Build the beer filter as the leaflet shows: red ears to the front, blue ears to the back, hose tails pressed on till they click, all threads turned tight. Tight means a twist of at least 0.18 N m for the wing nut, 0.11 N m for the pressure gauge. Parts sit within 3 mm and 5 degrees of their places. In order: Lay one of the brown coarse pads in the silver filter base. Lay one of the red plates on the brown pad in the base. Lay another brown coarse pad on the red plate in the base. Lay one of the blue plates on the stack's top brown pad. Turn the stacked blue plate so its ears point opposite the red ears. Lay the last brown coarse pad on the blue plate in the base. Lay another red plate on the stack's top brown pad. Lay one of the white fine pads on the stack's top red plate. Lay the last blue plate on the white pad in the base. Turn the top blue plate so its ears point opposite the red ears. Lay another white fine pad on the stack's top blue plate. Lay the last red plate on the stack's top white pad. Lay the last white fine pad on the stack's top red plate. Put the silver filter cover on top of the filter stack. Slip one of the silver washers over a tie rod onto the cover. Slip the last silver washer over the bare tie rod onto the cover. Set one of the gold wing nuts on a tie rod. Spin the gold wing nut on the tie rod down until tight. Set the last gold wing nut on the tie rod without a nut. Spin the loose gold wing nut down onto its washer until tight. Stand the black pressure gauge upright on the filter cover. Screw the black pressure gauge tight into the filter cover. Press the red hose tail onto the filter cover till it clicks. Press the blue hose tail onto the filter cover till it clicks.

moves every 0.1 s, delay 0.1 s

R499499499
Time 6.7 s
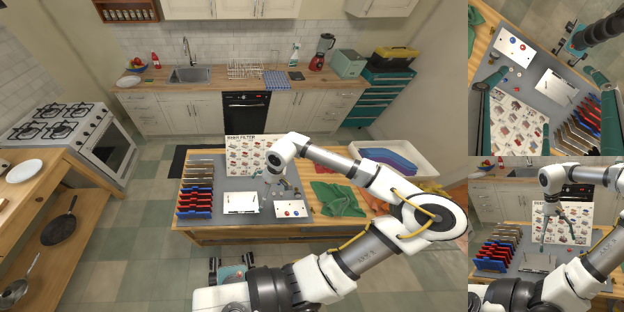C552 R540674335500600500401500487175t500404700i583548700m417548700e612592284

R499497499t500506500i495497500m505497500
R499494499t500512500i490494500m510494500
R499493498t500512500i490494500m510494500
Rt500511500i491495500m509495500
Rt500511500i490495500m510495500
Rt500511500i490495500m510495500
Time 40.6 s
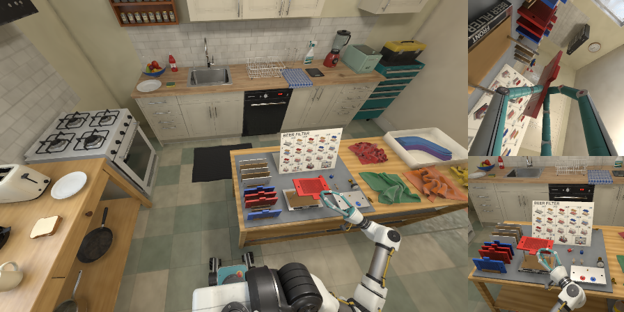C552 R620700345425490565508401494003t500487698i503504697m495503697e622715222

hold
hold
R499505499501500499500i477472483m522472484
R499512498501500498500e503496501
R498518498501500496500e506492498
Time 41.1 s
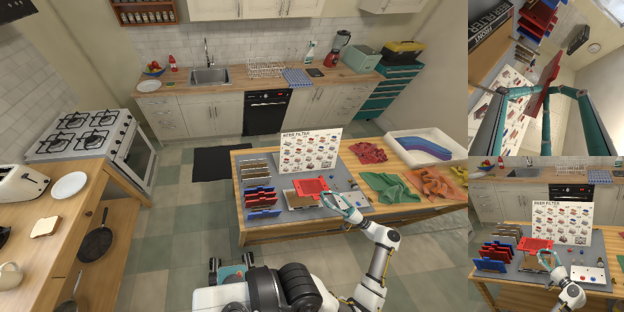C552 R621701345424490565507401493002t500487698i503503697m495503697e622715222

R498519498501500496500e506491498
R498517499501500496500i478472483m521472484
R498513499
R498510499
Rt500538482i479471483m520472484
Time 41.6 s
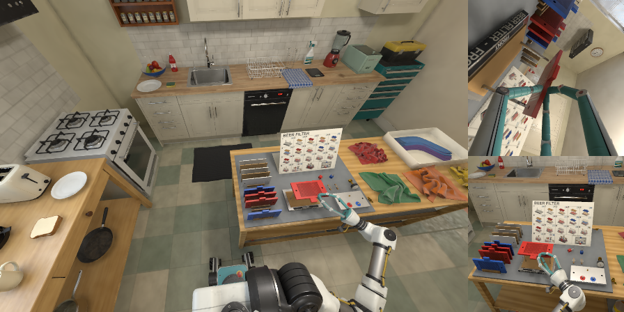C552 R620709344424493564503400492002t500487698i503503697m495503697e623713221

R499503499
hold
hold
R500499499
Ri480471484m519472485
hold
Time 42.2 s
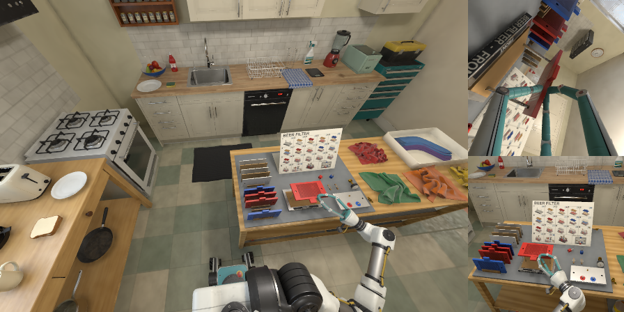C552 R620710344424493565503400492002t500487698i503503697m495503697e623713221

R499499500
R498500500
R498501500
R498502499
hold
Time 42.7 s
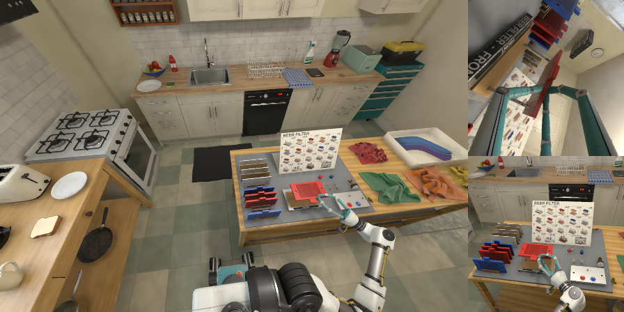C552 R620711344424493565503400492002t500487698i503503697m495503697e623714222

hold
R499500499
R499499499
hold
hold
R499499499t500529487i482484489m518484490
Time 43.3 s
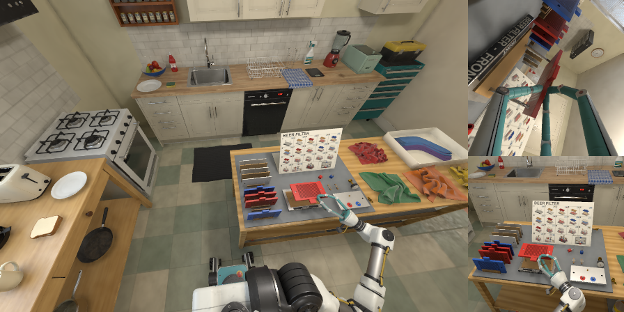C552 R620711344424493565503400492002t500487698i503503697m495503697e622714221

R499500499t500510497i495492497m505492497
R499503499499500499500t500499500i501500500m499500500
R498505500497500498500t500498501
R498508500494500494500t500498500i502500499m498500499
R497511501490500491500t500499499
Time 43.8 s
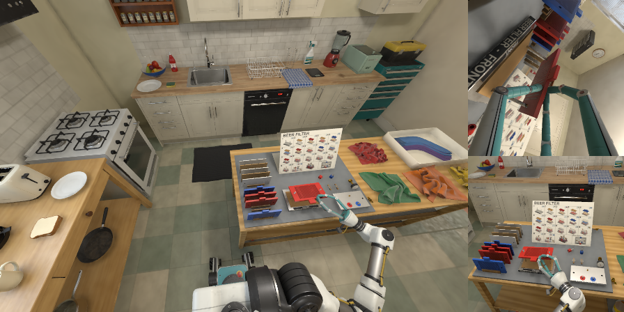C552 R620713344424496565501400494008t500483699i505505698m493504698e623713221

R496514502486500488500t500495499i507503500m494503500
R495516503483500486500t500491500i515507501m490506501
R495518503483500484500t500490501i512506502m490506502
R495519503484500484500t500493501
R496520502485500484500t500496501m497502501
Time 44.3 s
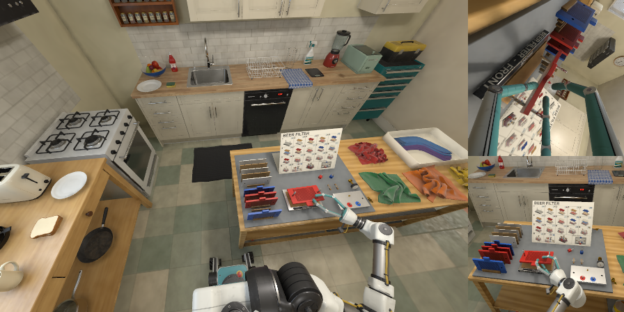C552 R619722345425522563482403514034t500471699i519511699m482510699e629703218

R497519502486500485500t500499501
R500516498489500487500t500501501m499501500
R504511495492500490500t500503500
R509506490t500504500i501500500
R513502487t500502500
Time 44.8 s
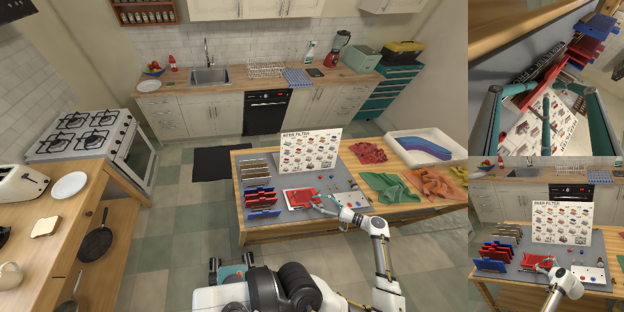C552 R620729345431543558467410527034t500473700i519511699m481511699e633695218

R512500488t500501500
R509498491
R505498494
Rt500502500
Rt500503500
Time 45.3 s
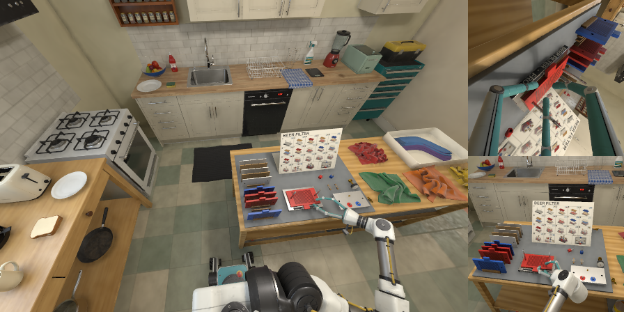C552 R624729341431544558466410528034t500474700i520511699m481511699e633694216

Rt500503500
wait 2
R498491499497501500500t500503500i498499500m502499500
R498482498493502501500t500504499i496498499m504498499
R498465497487502501500t500515495i482490494m518490494e511479505
R496453497482503502500t500502500i498499500m502499500
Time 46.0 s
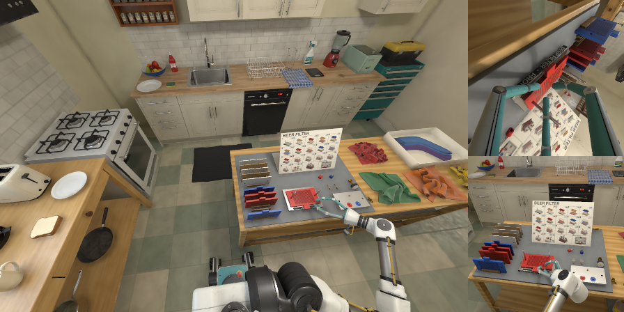C552 R624727341432545557467411531025t500481699i517510699m484510699e634691216

R489447502478503502500t500509498i489493497m511493497
R480448509477504502500t500493503i508504504m492505504
R467455519477503502500m494503502
R456461527478503502500e519466538
R449466533479503502500e518467546
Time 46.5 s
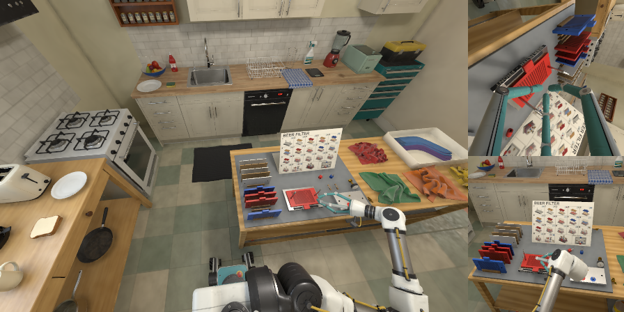C552 R618709343433559545471423557021t500482699i514508700m486508699e641677224

R445469536479504502500e516468552
R445469536479504502500e513469557
R444470536479504503500
R445470536480504503500
R446473535480504503500
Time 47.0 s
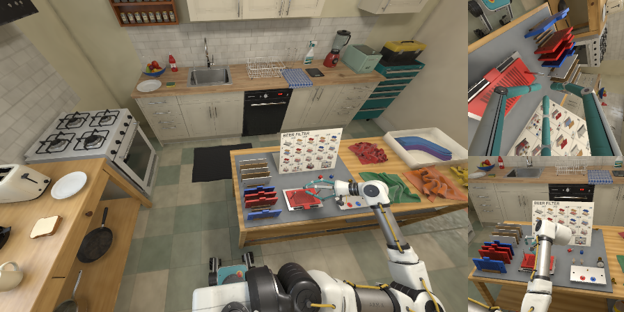C552 R598699355433568530475442578023t500481700i516509700m484509699e646665245

R446480536480503502500
R446488538480503502500
R446500540480503502500
R447510541480504502500
R448518541480504502500
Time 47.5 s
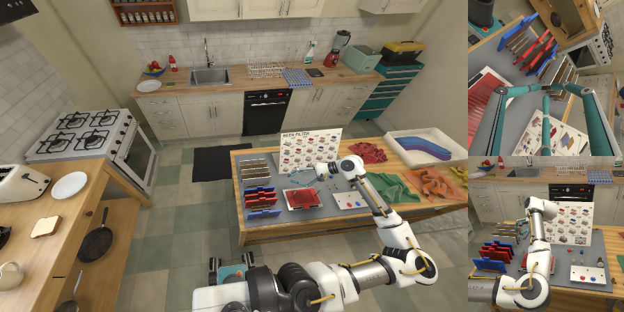C552 R577694369432572513480465591023t500481700i516509700m484509699e643651272

R448521542480504502500
R449522542481504502500
R451523540482503502500
R457523534484503502500
R464521527487502501500
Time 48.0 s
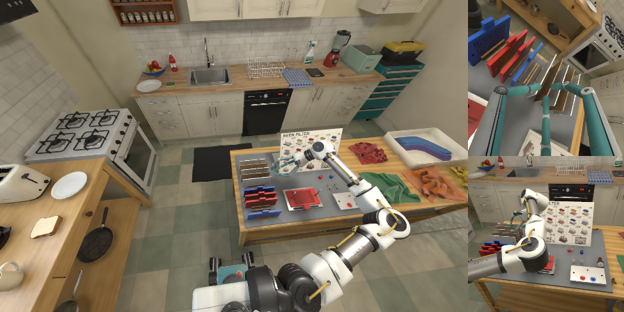C552 R558703383431572497485490598023t500481700i516509700m484509699e630645299

R476517517492502501500
R486511509
R494506503499501500500
hold
hold
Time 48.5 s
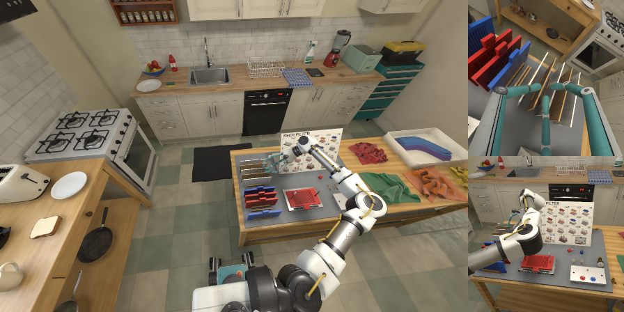C552 R551708389430571491487499599023t500481700i516509700m484509699e624645307

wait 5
R499498498
hold
hold
R499503498e498500502
R498509497e499500503
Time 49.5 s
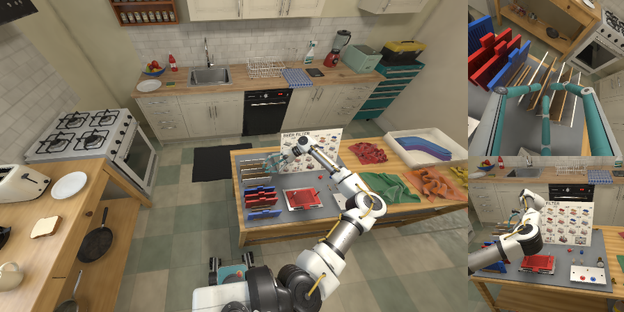C552 R551709389430571491487499599023t500481700i516509700m484509699e624645307

R496518497
R494524497500500500500
R492525497
R491522496t500503500i497498500m502499500
R491515497t500505500i495497500m504498500
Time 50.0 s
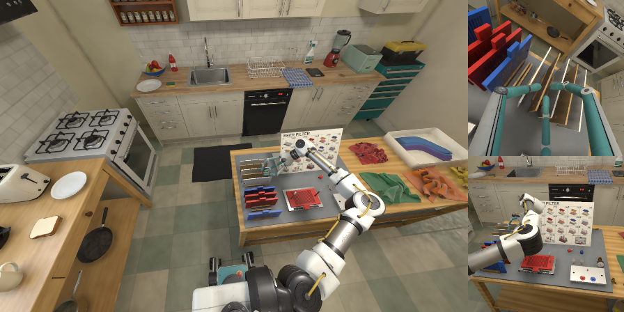C552 R549717388430571491487500599023t500482700i515509700m484509699e624647307

R493509497500500500500t500505500i495497500
R495504498t500505500i495497500m504498500
Rt500505500i495497500m504498500
Rt500505500i495497500m504498500
Rt500505500i495497500m504498500
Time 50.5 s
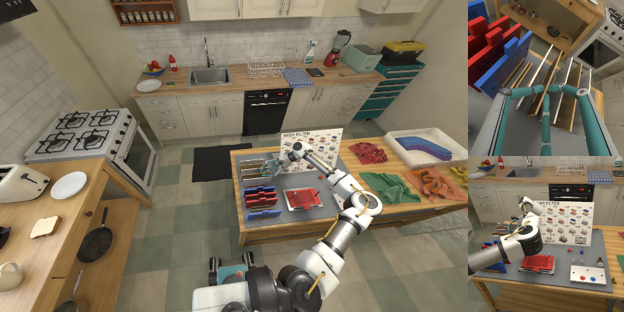C552 R547720388430571491487500599007t500490700i508505700m491506699e624648308

Rt500500499i499499499m504497500
Rt500500499m504497500
Rm504497500
Ri498499499m501499499
R499497499t500506498i492495497m507495497
R499492499t500511496i486491494m513492494
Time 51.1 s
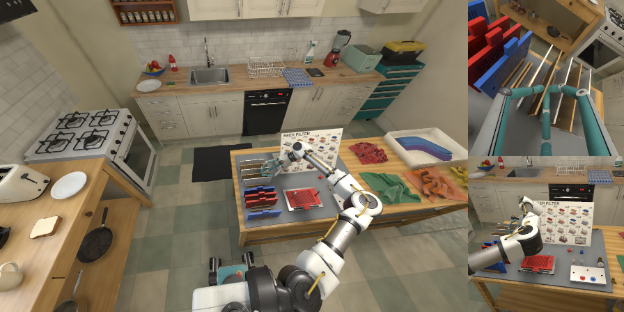C552 R547720388430571491487500599003t500489699i506504699m495504699e624648308

R499483499t500514495i483490492m517490492
R499468498
R499454498e500485497
R499443498
R499437498
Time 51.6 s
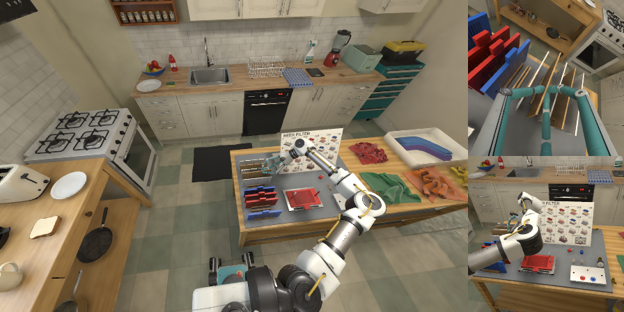C552 R547707387430571491487500599000t500491699i504503699m496503699e624643306

R501436497501500500500
R505440494503500501500
R514451488509500501500e516492475
R523464481515500502500
R532476475520500503500
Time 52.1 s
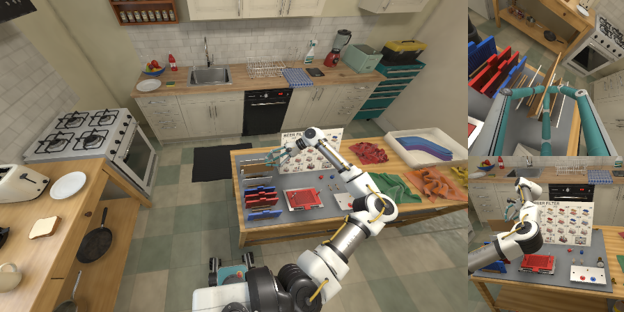C552 R551686385429571496487493599000t500491699i504503699m496503699e628639299

R537485471523500504500
R540490470524500504500
R540492470525500504500
R540493470525500503500
R540493470525500503500
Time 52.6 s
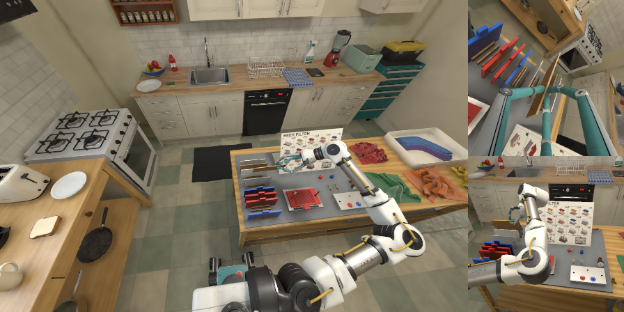C552 R566682377426564518489461591000t500491699i504503699m496503699e642649275

R540493470525500503500
R541494470525501503500
R541497470526501503500e505536435
R541501470526501503500
R540509470526500504500
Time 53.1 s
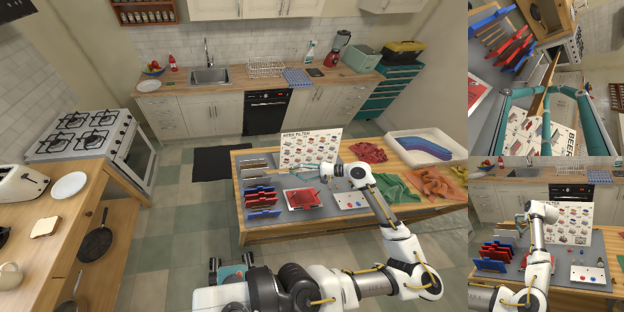C552 R582680368423551539492432573000t500491699i504503699m496503699e646662250

R540516471525500504500
R540523471525500504500
R540525471525500503500
R541527471526501503500e482547457
R542528471526501503500
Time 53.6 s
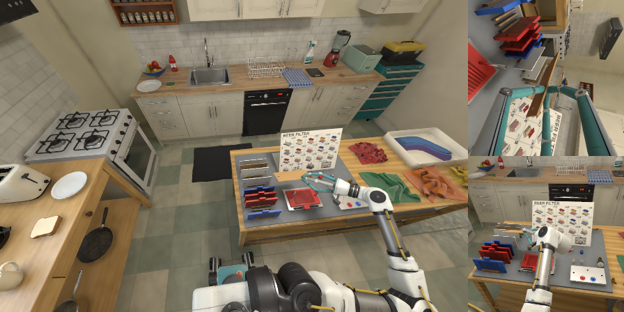C552 R598687359421531553497411546000t500491699i504503699m496503699e642677230

R541529471526501503500
R540529472526500503500
R539528473526500503500
R538528474525500503500
R533526478522500503500
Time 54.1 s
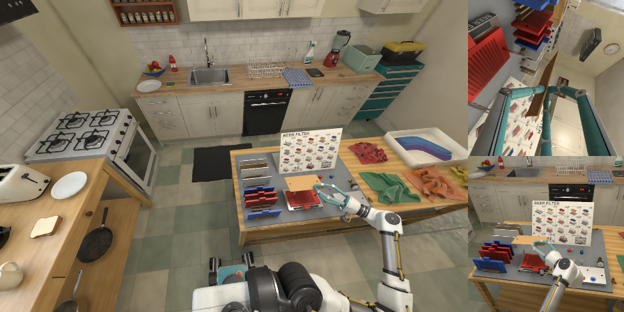C552 R614696349421507561502401514000t500491699i504503699m496503699e634696221

R525523482517500502500
R516517488511500501500
R508511493
R503505497503500500500
hold
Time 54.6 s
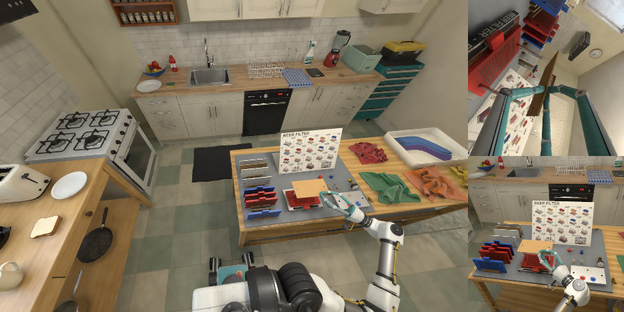C552 R621703345421495561504400498000t500491699i504503699m496503699e629704222

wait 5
R498499500
hold
hold
hold
R499505500500500501500
R499512500501499502500
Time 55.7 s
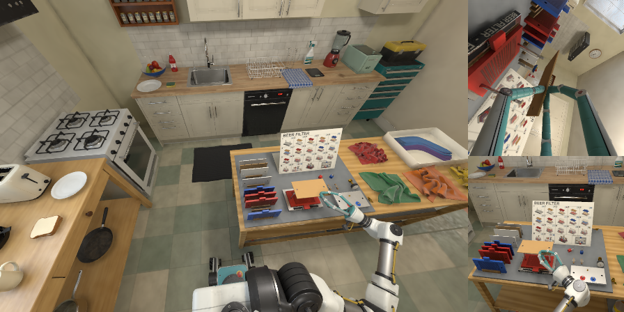C552 R621703345421495561504400497000t500491699i504503699m496503699e629704222

R499518501501498503500
R499520501501498503500
R499516501
R499511500
R498506499
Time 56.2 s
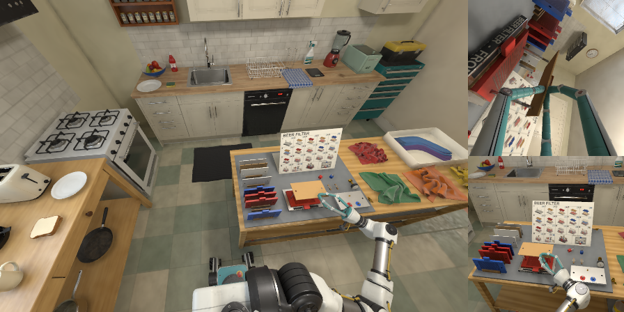C552 R621710345420492559508400496000t500491699i504503699m496503699e628707225

R498503498
R499501498
hold
R500500499
hold
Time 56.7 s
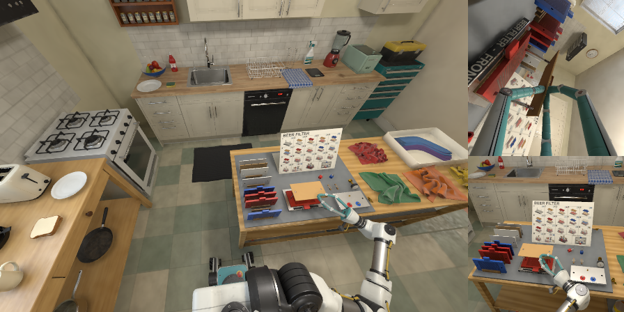C552 R621711345420492559508400496000t500491699i504503699m496503699e628707225

R499499500
R498499500
R498501500
R498503499
hold
R499501499
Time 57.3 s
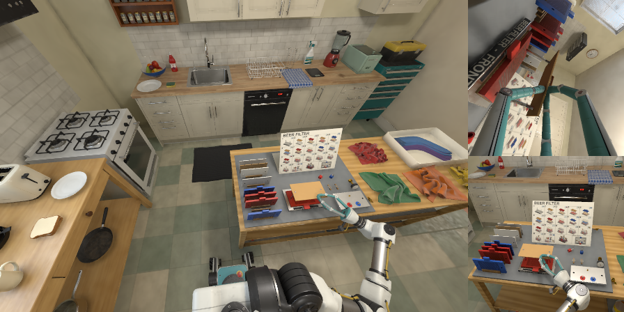C552 R621712345420492559508400497000t500491699i504503699m496503699e628708226

hold
hold
R499499499t500506498i492495497m508495497
R499500499t500500499i500500501m500500501
R499502499500500499500t500499500i501500500m499500500
R498504500498500497500t500498500i501500499m499500499
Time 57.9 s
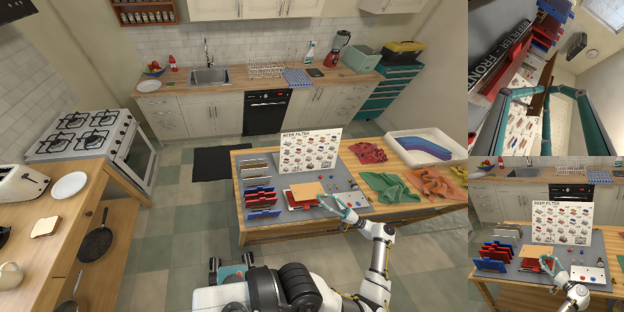C552 R621713345420492559508400497003t500490699i505504700m495504700e628708226

R498506500496500493500t500498500i502500499m498501499
R497508501493500489500t500498500i502501500
R496509501490500485500t500491500i510505500m491505500
R495510502487500482500t500486500i513507500m488507500
R494511502486500480500t500490500
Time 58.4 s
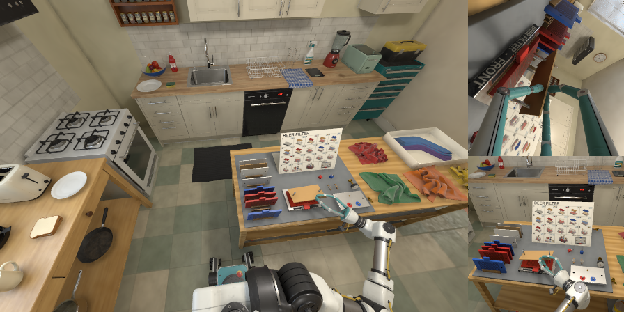C552 R621717345420506559496400504016t500482699i512507699m489507699e631702224

R494513502486500479500t500497500i505502500
R495515502486500480500
R497515501487500482500m499500500
R502512497490500486500
R507508493493500491500
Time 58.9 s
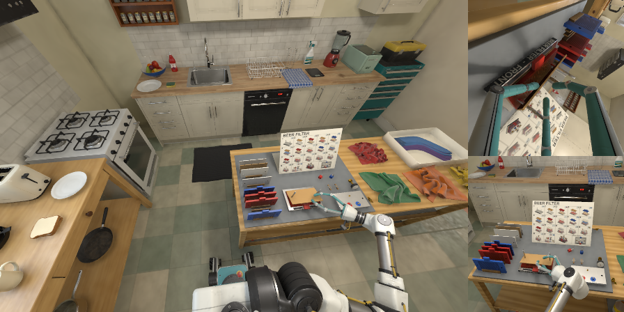C552 R620725346425537555470407522033t500476699i519511699m481512699e636691222

R512504489496500495500
R514501488
R513499489
R509498491
R505498494t500501500
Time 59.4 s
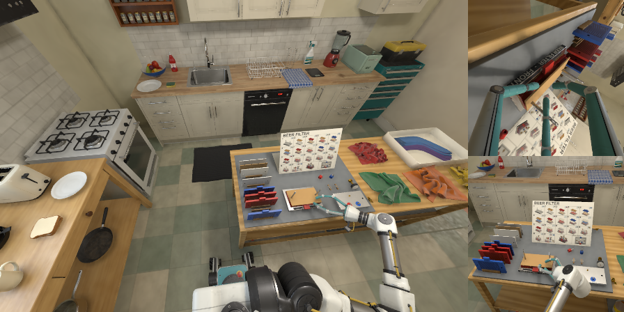C552 R625727343428544553465410526033t500476699i519511699m481511699e636689221

hold
hold
hold
hold
R499492499497501500500t500504500i497499500m502498500
R499483498494501500500t500503500i495498499m505497499
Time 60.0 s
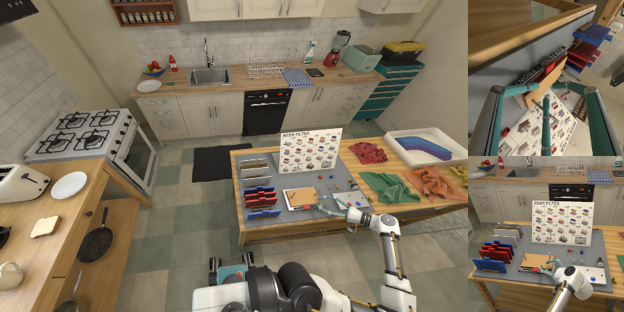C552 R626727342427544553465410526032t500477699i519511699m481511699e636689220

R498466496487503500500t500500501i499500500m501499500e507482502
R495453494482504500500t500501500i499499500m502499500
R486445493477505500500t500507498i493496498m507496498
R474446493475506501500t500502499i499499500m502499500
R459452494474506501500t500506499i493496498m507496498
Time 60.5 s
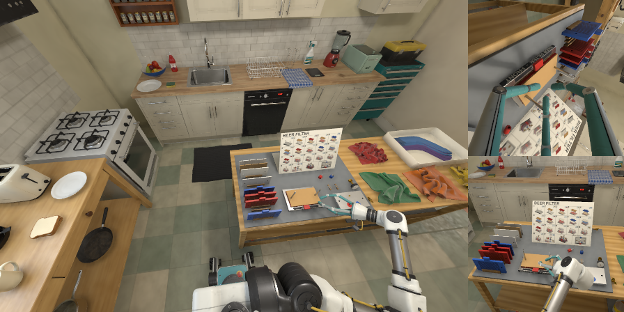C552 R625713339430554547466417545018t500484698i513508698m487507698e639679220

R447459495474506501500t500497502i504502502m495503502e508476509
R440464495474506501500e508479513
R436466495474506501500t500496501e509479519
R435467495474506501500e510478523
R433469495474506502500e510477529
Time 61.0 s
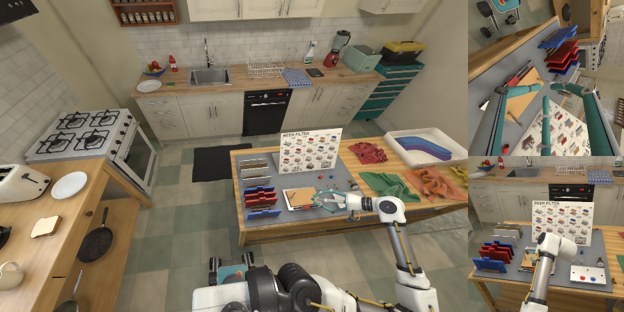C552 R605699336433568531472438573025t500481700i516509699m483510700e643670225

R433478494474506502500e509480532
R435489493474506502500e507482534
R436504492474506501500e506484534
R438516492474506501500
R438524491474506501500
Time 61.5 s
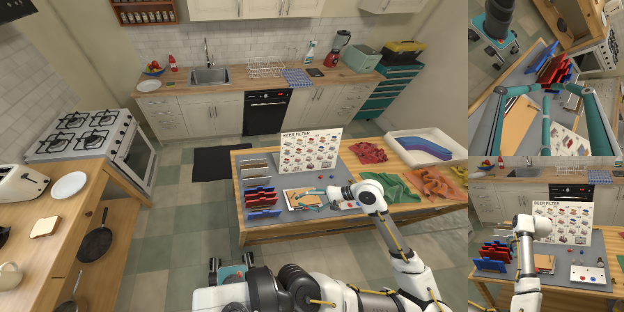C552 R580694332434575512479467592025t500481699i516509700m483510700e646662238

R440528491475506501500
R447528491478505501500
R457526492482505501500
R472520494488503501500
R484514496
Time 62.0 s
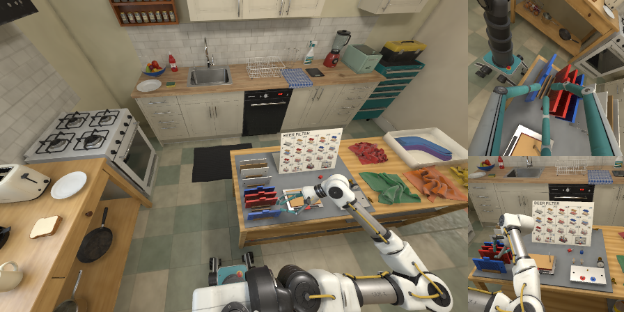C552 R560705328434575493486496599025t500481699i516509700m483510700e646658251

hold
hold
hold
hold
R498503499
R497509498
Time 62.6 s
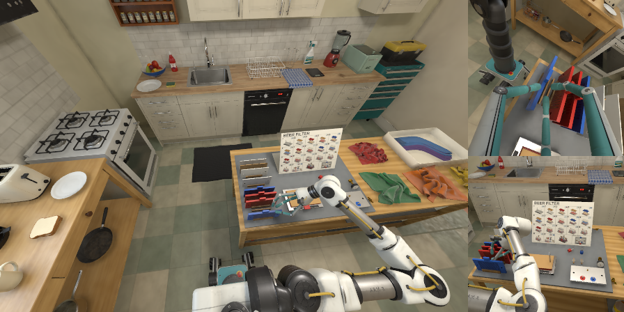C552 R557708327434574491487500599025t500481699i516509700m483510700e646657252

R496518497
R494525497
R492526497
R490523497t500503500i498499500m503498500
R491515497t500505500i496498500m505497500
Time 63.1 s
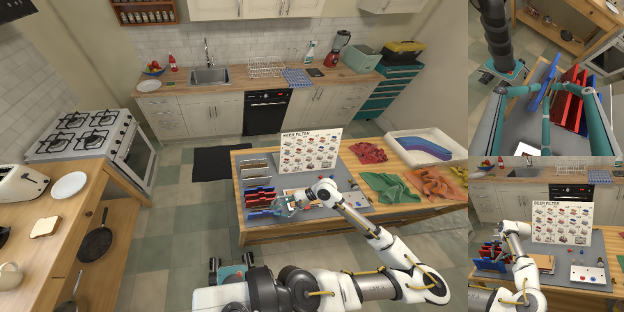C552 R556716327434574491486500599025t500481699i516509700m483510700e646657252

R493509498
R495504498t500505500i496497500m505497500
Rt500505500i496497500m505497500
Rt500500499i496497500m501499500
Rt500507498i492495497m508495497
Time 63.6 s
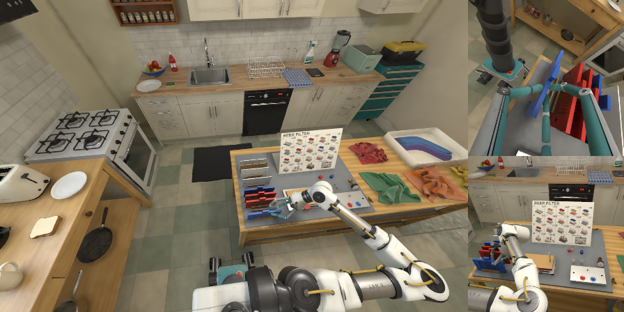C552 R554719326434574491486500599013t500487700i511507700m490507700e646657253

Rt500520492i477486488m523485488
Rt500533485i465479479m537478478
Rt500536483i466476478m535475477
Rt500535483i468475479
R499497499t500534484i468474479m533474478
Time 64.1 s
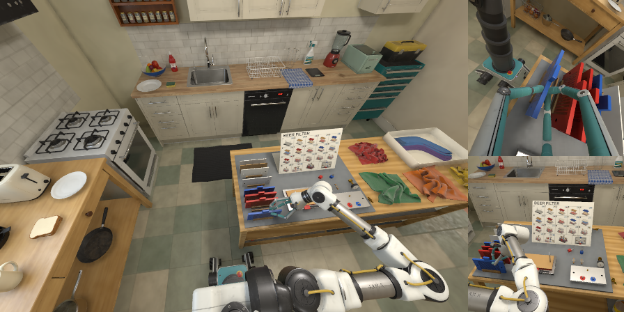C552 R554719326434574491486500599003t500489698i504506697m496506697e646657253

R499492499t500533485m533473478
R499483499i469473479m532473478
R499467499
R499452499e500502496
R499440499i470473479m531472478e500502501
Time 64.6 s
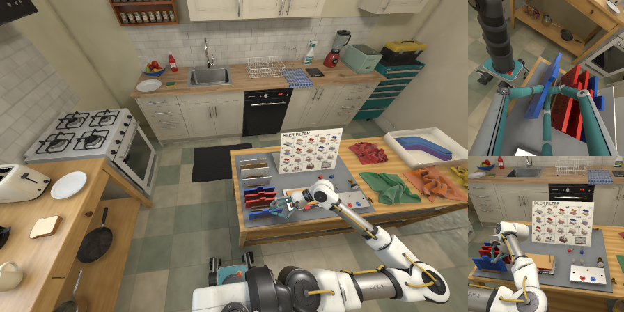C552 R554712326434575491487500599003t500489698i504505697m496505697e646657252

R500435498
R502435499501500501500
R505440499504500501500t500534484i471473480
R513452500509500502500
R521465501515501503500i472472480m530472479
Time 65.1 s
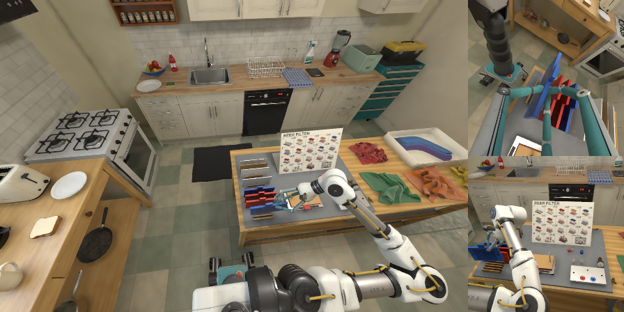C552 R555689327434575494487496599003t500489698i504505697m496505697e646657253

R529477502520501504500
R534485503524501504500e497522452
R536489503525501504500i473472481m529472480
R537491504526501504500
R537491504526501504500m528471480
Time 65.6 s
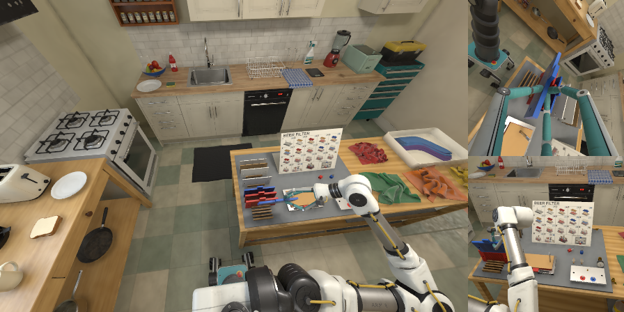C552 R568682330429569517489467594003t500488698i504504697m496504697e646664237

R537492505526501504500
R537492504526501503500i474472481m527472480e487530461
R537493505526501503500e486532464
R536496505527501503500i475472482
R536500505527501504500t500536483m526472481
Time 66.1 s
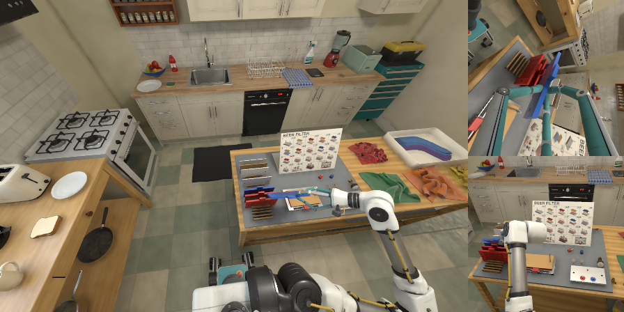C552 R582679335426555539493436576002t500487698i504504697m496504697e641675222

R537508505526501504500
R537515505526501504500i476472482m526471481
R537521506526501504500e479542481
R536525506527501504500
R536526507527502503500i477472483m524472482
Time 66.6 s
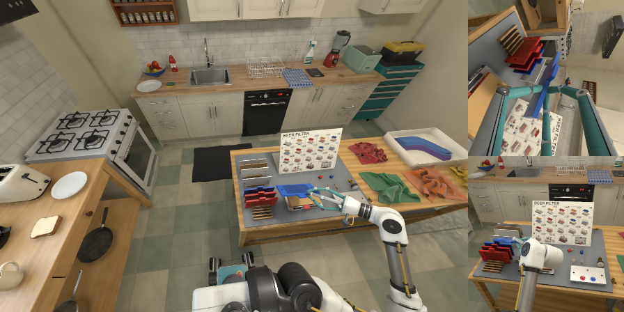C552 R596683338424533556499413550002t500487698i504503697m496503697e634689213

R536526507526502503500
R536526508526501503500
R536527508526501504500i478472483m523471482
R536527509526501504500e481546524
R534527508525501503500e483542528
